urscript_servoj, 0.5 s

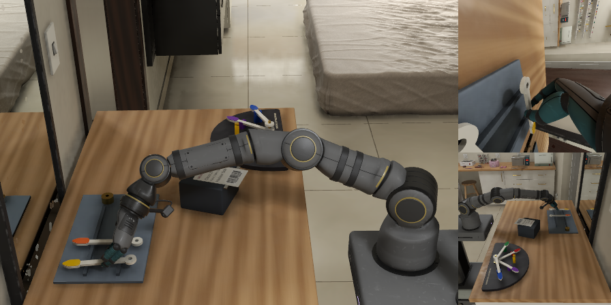R joints 15 62 38 45 10 45 -113, 718 109 875, 63 0 -78, 0 100 0, 1, tips 12 29 104, 14 49 106, 6 37 57. Torso joints 431. Base. Camera 402 1337 1852, 3 -86 -50, -100 -2 -3
servoj([0.2540, 1.0856, 0.6647, 0.7803, 0.1694, 0.7900, -1.9774])
rq_move(251)
set_thumb([0.012, 0.029, 0.104])
set_index([0.014, 0.049, 0.106])
set_middle([0.006, 0.037, 0.057])
set_torso([0.431])
set_base([0.000, 0.000, 0.0000])

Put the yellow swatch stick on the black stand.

servoj([0.2457, 1.0749, 0.6601, 0.7575, 0.1660, 0.8154, -1.9600])
rq_move(255)
set_thumb([0.013, 0.039, 0.101])
set_index([0.015, 0.038, 0.102])
set_middle([0.006, 0.037, 0.053])
set_base([0.000, 0.000, -0.0002])
